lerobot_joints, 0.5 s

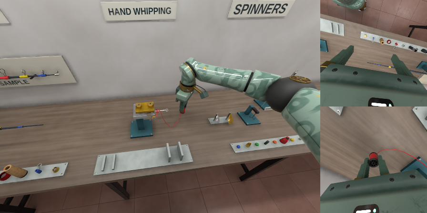R joints 93 30 -91 75 -127 101 145, 589 -189 83, 0 0 -100, -76 65 0, 25. L joints 150 86 -117 116 157 -139 85, 374 430 283, 0 0 -100, 0 100 0, 110. Torso joints 267. Base. Head -8 45. Camera 176 -11 524, 70 -10 -71, -14 -99 0
{"right_j1.pos": 92.6, "right_j2.pos": 30.1, "right_j3.pos": -90.6, "right_j4.pos": 75.5, "right_j5.pos": -126.8, "right_j6.pos": 100.8, "right_j7.pos": 144.7, "right_grip.pos": 23, "left_j1.pos": 150.2, "left_j2.pos": 85.5, "left_j3.pos": -117.1, "left_j4.pos": 116.4, "left_j5.pos": 156.6, "left_j6.pos": -138.9, "left_j7.pos": 85.3, "left_grip.pos": 100, "t1.pos": 266.8, "forward.pos": 0.0, "left.pos": 0.0, "turn_left.pos": 0.0, "pan.pos": -8.1, "tilt.pos": 45.0}

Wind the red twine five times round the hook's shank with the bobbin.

{"right_j1.pos": 102.6, "right_j2.pos": 19.3, "right_j3.pos": -96.1, "right_j4.pos": 69.9, "right_j5.pos": -118.7, "right_j6.pos": 103.2, "right_j7.pos": 94.1, "right_grip.pos": 14, "left_j1.pos": 150.2, "left_j2.pos": 85.5, "left_j3.pos": -117.1, "left_j4.pos": 116.4, "left_j5.pos": 156.6, "left_j6.pos": -138.8, "left_j7.pos": 85.3, "left_grip.pos": 100, "t1.pos": 266.8, "forward.pos": 0.0, "left.pos": 0.1, "turn_left.pos": 0.0, "pan.pos": -8.1, "tilt.pos": 45.0}
